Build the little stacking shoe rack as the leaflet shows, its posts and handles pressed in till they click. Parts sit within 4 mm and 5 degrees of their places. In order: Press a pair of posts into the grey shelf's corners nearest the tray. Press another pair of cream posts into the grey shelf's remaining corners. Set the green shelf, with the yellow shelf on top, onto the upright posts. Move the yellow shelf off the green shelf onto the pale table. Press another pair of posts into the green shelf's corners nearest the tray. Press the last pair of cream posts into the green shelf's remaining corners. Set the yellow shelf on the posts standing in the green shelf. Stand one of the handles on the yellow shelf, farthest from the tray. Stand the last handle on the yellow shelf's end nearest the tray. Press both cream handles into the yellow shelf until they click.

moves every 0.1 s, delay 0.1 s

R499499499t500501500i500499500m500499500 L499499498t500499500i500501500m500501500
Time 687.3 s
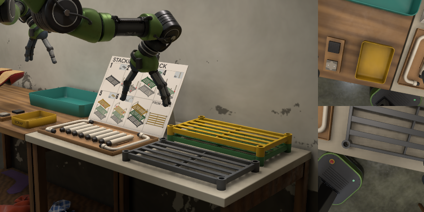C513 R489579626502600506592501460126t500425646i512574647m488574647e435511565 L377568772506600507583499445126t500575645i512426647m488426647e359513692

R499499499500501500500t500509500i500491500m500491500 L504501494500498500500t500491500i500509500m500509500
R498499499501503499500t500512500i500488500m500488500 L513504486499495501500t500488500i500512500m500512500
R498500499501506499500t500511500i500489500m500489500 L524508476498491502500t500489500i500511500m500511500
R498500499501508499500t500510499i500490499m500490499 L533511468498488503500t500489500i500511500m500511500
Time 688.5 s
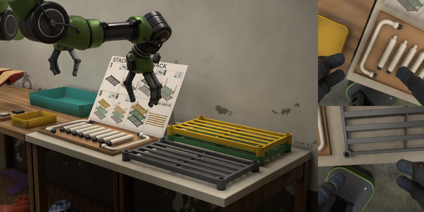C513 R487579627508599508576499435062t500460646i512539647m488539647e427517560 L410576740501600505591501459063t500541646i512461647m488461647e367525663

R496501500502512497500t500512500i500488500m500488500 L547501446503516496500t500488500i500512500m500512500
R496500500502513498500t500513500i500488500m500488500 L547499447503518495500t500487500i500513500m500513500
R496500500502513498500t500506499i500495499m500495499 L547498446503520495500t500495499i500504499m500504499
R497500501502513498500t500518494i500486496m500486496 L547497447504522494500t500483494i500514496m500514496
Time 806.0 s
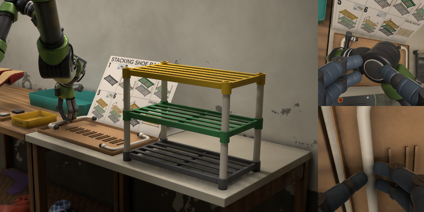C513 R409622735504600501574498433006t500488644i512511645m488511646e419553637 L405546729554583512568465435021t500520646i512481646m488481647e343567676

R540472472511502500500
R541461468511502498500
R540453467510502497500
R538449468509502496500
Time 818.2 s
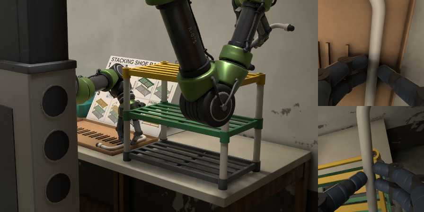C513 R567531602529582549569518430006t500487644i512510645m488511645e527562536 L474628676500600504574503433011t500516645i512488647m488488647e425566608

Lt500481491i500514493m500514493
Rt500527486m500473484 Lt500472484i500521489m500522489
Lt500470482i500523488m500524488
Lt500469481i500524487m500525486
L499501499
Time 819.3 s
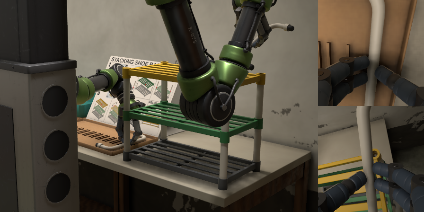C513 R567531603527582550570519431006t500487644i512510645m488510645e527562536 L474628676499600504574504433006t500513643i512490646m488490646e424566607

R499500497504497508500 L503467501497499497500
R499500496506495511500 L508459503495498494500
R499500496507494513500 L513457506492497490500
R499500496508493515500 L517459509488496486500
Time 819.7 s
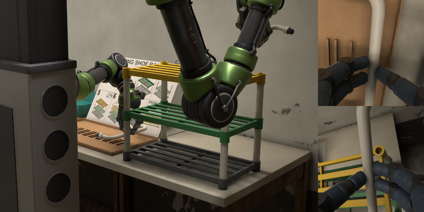C513 R566531602515581556570532436006t500487644i512510645m488510645e528562533 L476615677505600499576496435006t500513643i512490646m488490646e425566610

R499500496508493516500 L519464510486495484500
R499500496508493517500 L520466511485495483500
R499501495509493517500 L519467510485495483500
R499501495509493517500 L517466508485495482500
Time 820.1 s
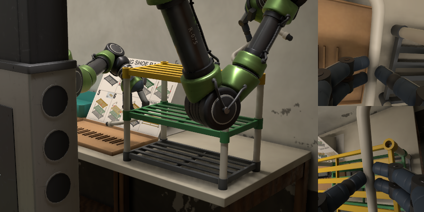C513 R566531601497577563567549444006t500487644i512510645m488510645e529562530 L483604680522596485576474441006t500513643i512490646m488490646e426564617

R499501495509493517500 L513465505485495482500
R499500495509493517500 L509464503485496482500
R498501495509493517500 L504463501485497482500
R498501496508493517500 L500462499485497481500
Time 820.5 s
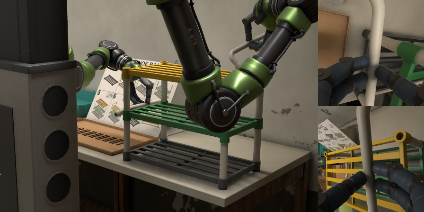C513 R565531600476567570560567456006t500487644i512510645m488510645e529562528 L488592681542586470571449452006t500513643i512490646m488490646e427561623

R498501496508493517500 L496461497485497481500
R499501496508493517500 L492459495486498481500
R499501496509493517500 L489458493486499481500
R498502496509493517500 L486457491486499481500
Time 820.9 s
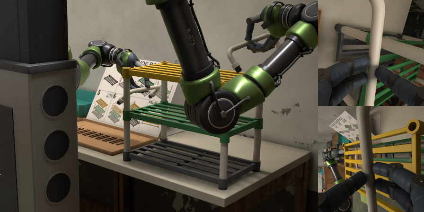C513 R564531599456551574546583469006t500487644i512510645m488510645e528563526 L487576680562566457557425466006t500513643i512490646m488490646e424561626

R498502496509493517500 L486457488486499481500
R498502496509493517500 L486456487486500481500
R498502496509492517500 L488456484486501481500
R498502496508492517500 L491455483486501480500
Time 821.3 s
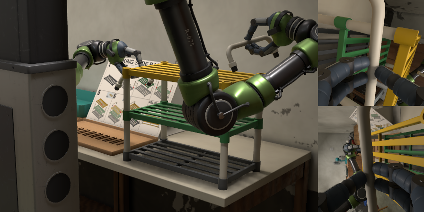C513 R563532598443535574532593481006t500487644i512510645m488510645e527563525 L483563677573546450541411479006t500513643i512490646m488490646e421562624

R498502497508492517500 L497454478487502480500
R498502497508493517500 L502453474488503480500t500471483i500525486m500526486
R498502497508493516500 L508454471489504480500
R498503496508494515500 L513458470490504481500
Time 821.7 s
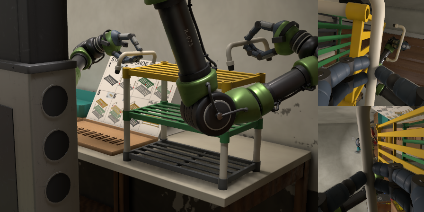C513 R562532597430513570512599494006t500487644i512510645m488510645e526564525 L483545668580517442516402493006t500513643i512490645m488490646e420564617

R498506497507495513500 L515467472492504484500
R498511497505496510500 L514479476494503487500
R498513498503497507500 L510492482496502491500
R499512499 L505501490
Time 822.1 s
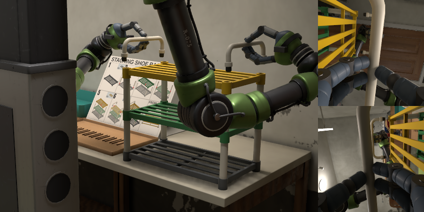C513 R562535596426499567499600501006t500487644i512510645m488510645e524564525 L487536660579500438500400501006t500513643i512490645m488490646e421566611

R499508500 L501505495
R499504500
L499502499
R499500499
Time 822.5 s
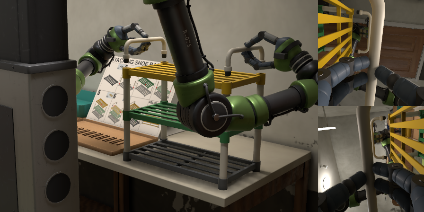C513 R562537596425497566498600501006t500487644i512510645m488510645e524564525 L488537659579498438498400502006t500513643i512490645m488490646e421566610

hold
hold
R499502498501500500500 L500502500501501499500
R499504498502501501500 L500504500
R499505498503501501500 L500505500
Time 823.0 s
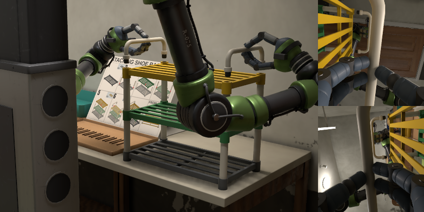C513 R562538596425497566497600502006t500487644i512510645m488510645e524565525 L488538659578497438498400501006t500513643i512490645m488490646e422566611

R500504499 L500504500501500500500
R500504499 L500504499
R499505499 L500505499
R499506499 L499506499
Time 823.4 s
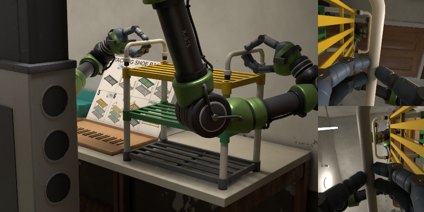C513 R562540596426495567497600504006t500487644i512510645m488510645e523565525 L488540659578498438498400501006t500513643i512490645m488490646e422566611

R499506499 L499506499
R499506499 L499506499
R499506499 L499506499
R499507499 L499507499
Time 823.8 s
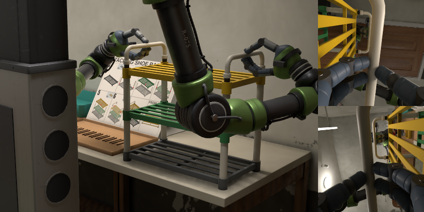C513 R562542596426495567497600504006t500487644i512510645m488510645e523565525 L488542659578498438498400500006t500513643i512490645m488490646e422566610

R500507499 L500506499
L500504499
hold
R499500499 L499500499
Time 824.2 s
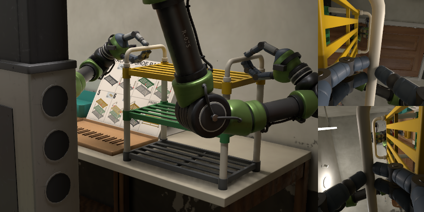C513 R562544596426495567497600504006t500487644i512510645m488510645e523565525 L488544659578498438498400500006t500513643i512490645m488490646e422566610

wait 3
Rt500521490i500480489m500480489 Lt500478489i500520490m500520490
Rt500507497i500493497m500493497 Lt500492497i500507497m500507497
Rt500499500i500501500m500501500 Lt500501500i500499500m500499500
Rt500498500i500502500m500502500 Lt500502500i500498500m500498500
